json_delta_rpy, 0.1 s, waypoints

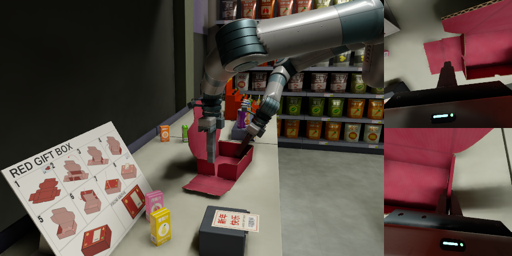R 573 -105 32, 48 -1 -88, -4 -100 0, 9. L 599 197 105, 0 0 -100, -3 -100 0, 0. Base. Camera 258 1132 499, 39 -88 -27, -91 -40 -1

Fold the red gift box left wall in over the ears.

{"right": {"position": {"x": 0.5, "y": -1.3, "z": -13.3}, "rotation": {"roll": 0.0, "pitch": 0.3, "yaw": -0.3}, "grip": 0.00}, "left": {"position": {"x": 3.3, "y": 81.8, "z": -27.0}, "rotation": {"roll": -3.8, "pitch": 0.3, "yaw": -0.1}}, "base": {"forward": 0.1, "left": 0.2, "turn_left": 0.0}}
